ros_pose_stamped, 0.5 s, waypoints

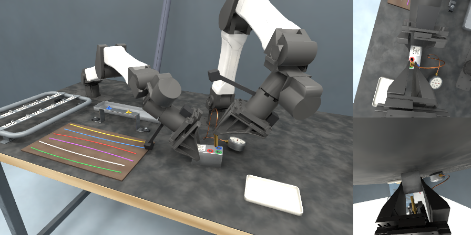R 315 312 25, -21 80 -56, -97 -24 1, 40. L 315 362 114, 12 -45 -89, -98 -17 -5, 11. Camera 811 461 380, -83 -36 -43, -41 91 4
right_pose: {position: {x: 0.3151, y: 0.3119, z: 0.0255}, orientation: {x: -0.695, y: 0.546, z: 0.372, w: 0.283}}
right_gripper: {position: 0.0399}
left_pose: {position: {x: 0.3152, y: 0.3616, z: 0.1135}, orientation: {x: 0.741, y: -0.628, z: 0.196, w: 0.136}}
left_gripper: {position: 0.0115}

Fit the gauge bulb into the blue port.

right_pose: {position: {x: 0.3158, y: 0.3114, z: 0.0257}, orientation: {x: -0.695, y: 0.546, z: 0.372, w: 0.283}}
right_gripper: {position: 0.0350}
left_pose: {position: {x: 0.2973, y: 0.3624, z: 0.1035}, orientation: {x: 0.730, y: -0.627, z: 0.222, w: 0.158}}
left_gripper: {position: 0.0067}
